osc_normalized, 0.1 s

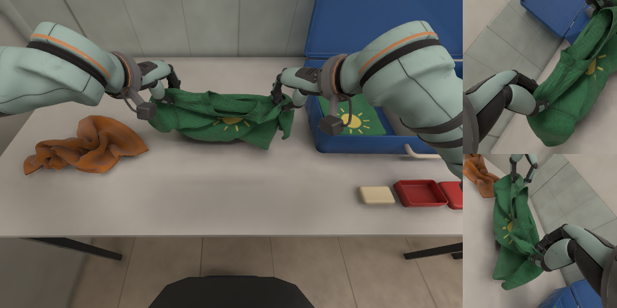R 496 -104 203, 21 8 -97, 74 64 21, 1, tips 13 34 103, 18 47 105, 3 48 104. L 516 125 203, 21 -7 -98, -91 36 -22, 1, tips 15 -36 103, 19 -50 105, 4 -49 105. Base. Head 0 44. Camera 186 0 495, 55 0 -84, 0 -100 0

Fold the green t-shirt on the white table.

[0.068, -0.002, 0.066, 0.020, -0.029, -0.022, 1.00, 0.000, 0.000, 0.000, 0.000, 0.000, 0.000, 0.000, 0.000, 0.000, 0.048, 0.003, 0.066, -0.004, -0.034, 0.000, 1.00, 0.000, 0.000, 0.000, 0.000, 0.000, 0.000, 0.000, 0.000, 0.000, 0.000, 0.000, 0.000, 0.000, 0.000]
